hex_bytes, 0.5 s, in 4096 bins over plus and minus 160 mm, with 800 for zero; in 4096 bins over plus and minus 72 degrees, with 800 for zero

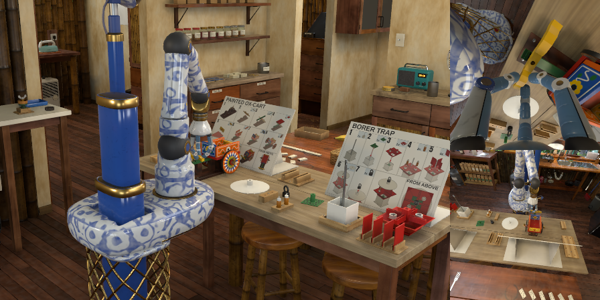R -96 642 2104, -1 100 3, 71 -1 70, 16, tips 0 -19 146, 13 7 146, -12 7 145. Base. Camera 751, 0 28 96, 100 -1 0

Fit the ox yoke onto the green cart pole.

7FE7FF894800800800FE9800800800800800800800800800800800800
